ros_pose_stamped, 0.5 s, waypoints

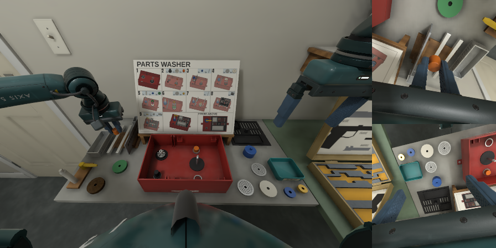R 325 -268 297, 0 0 -100, 0 100 0, 110. L 458 275 137, 19 4 -98, -21 98 0, 21. Base. Head 0 42. Camera 113 0 478, 74 0 -67, 0 -100 0
right_pose: {position: {x: 0.3246, y: -0.2685, z: 0.2970}, orientation: {x: -0.002, y: 1.000, z: -0.001, w: 0.002}}
right_gripper: {position: 0.1100}
left_pose: {position: {x: 0.4585, y: 0.2745, z: 0.1372}, orientation: {x: -0.103, y: 0.990, z: 0.009, w: 0.095}}
left_gripper: {position: 0.0205}
base: {forward: 0.0000, left: 0.0000, turn_left: 0.000}
head: {pan: 0.000, tilt: 0.734}

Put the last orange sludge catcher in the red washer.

right_pose: {position: {x: 0.3248, y: -0.2686, z: 0.2970}, orientation: {x: -0.003, y: 1.000, z: 0.001, w: 0.001}}
left_pose: {position: {x: 0.3785, y: 0.1745, z: 0.1472}, orientation: {x: -0.100, y: 0.991, z: 0.008, w: 0.091}}
left_gripper: {position: 0.0000}
base: {forward: -0.0002, left: 0.0001, turn_left: 0.000}
